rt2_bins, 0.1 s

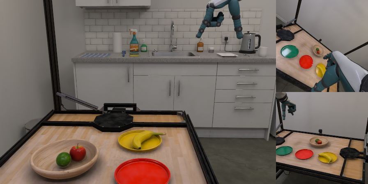R 274 -371 1224, 2 1 -100, 100 0 2, 72, tips 15 -12 123, 16 105 124, 6 44 74, -10 40 66, -21 39 60. Camera 482 369 1261, 4 -96 -28, -100 -4 0

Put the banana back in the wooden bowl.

0 139 121 127 130 125 127 64 128 128 128 128 128 128 128 128 128 128 128 128 128 128 128
